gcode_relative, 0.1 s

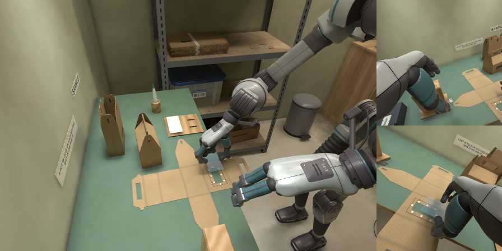R 672 22 36, 2 18 -98, 100 4 2, 27, tips 25 26 133, 25 91 135, 9 55 81. L 679 342 282, 21 -33 -92, -98 -4 -21, 90, tips 21 -3 153, 30 -113 155, 6 -113 154. Base. Camera 895 598 697, -16 -77 -62, -98 21 0

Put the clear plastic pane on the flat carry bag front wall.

T1 G91 G1 X-0.4 Y9.1 Z-5.1 A0.0 B0.2 C0.0 S11.2
T2 G91 G1 X0.0 Y0.0 Z0.0 A0.0 B0.0 C0.0 S89.8
